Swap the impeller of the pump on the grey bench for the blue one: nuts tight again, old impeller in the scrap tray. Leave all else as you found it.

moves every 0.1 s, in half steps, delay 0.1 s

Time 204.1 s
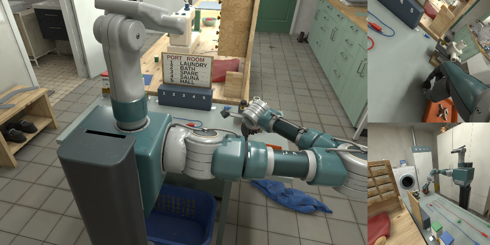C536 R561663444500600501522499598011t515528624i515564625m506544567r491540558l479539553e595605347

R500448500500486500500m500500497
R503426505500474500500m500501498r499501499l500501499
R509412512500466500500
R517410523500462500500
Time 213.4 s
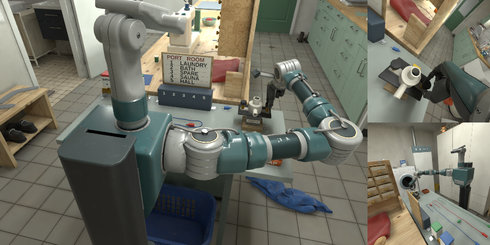C536 R590641477500600500502500600014t513526624i516567625m506544569r491540561l479540556e595604371

R496498499502402500500t502503500i499498500m500500506r499500505l500499504
R498498500504398499500t502507499i499494499m500500505r499500504l500500503
R496498499504418499500t503515496i501487496m500500501r500501500l500501500
R496498499502492500500t502521494i503480493m500500497r500500497l501500497e501494506
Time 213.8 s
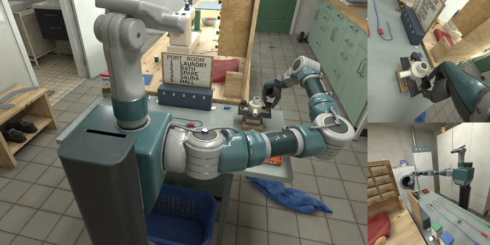C536 R591641477500600501440499580011t516528624i515564625m506544573r490540565l479539558e593606380

R497498497498564500500r500500497l501500497
R495498495498596500500t500522493m500500497r500500497l501500498
R497498497500598500500m500500497r500500497l500500498
R496498499500596500500t504520494m500500497l500500498
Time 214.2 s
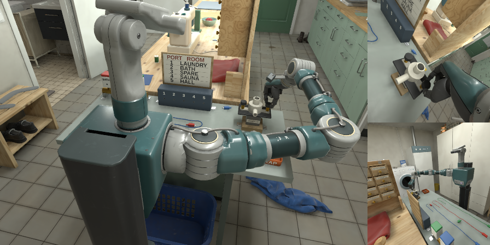C536 R590641477500600500489500599010t512529624i516564625m506544569r490540561l479540555e595604371

R496498499500596500500t506520494m500500497r500501497l500500498
R496500499500598500500
R496500499498602500500t505518495i501484495m500500498l500500499
R496500499498604500500t502507498i501493498m501500500r500499500e486492558
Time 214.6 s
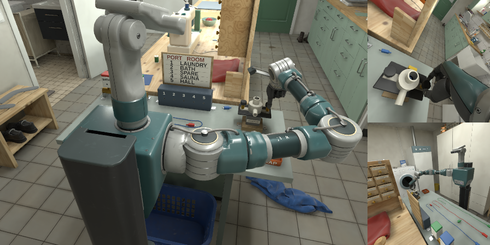C536 R590641477499600501555500583010t512529624i516564625m506544566r490541558l479540553e594603374

R496500499498604500500t499500500i501500500m500500501r500499501l500500501
R496500499499572498500t500499500i501501500
R496500499499534498500t501499500i500502500r500500501
Rt501499500i500502500
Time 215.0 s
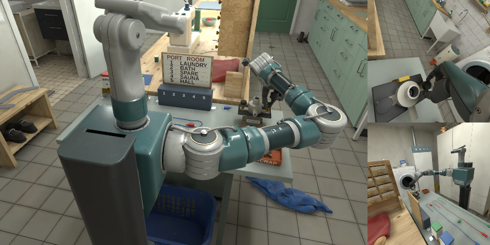C536 R590641477500600501589499546013t511526624i516566625m506544567r490540559l478540554e591602385

hold
hold
R496498499i500499500
R496498499500496500500
R496496499500466500500
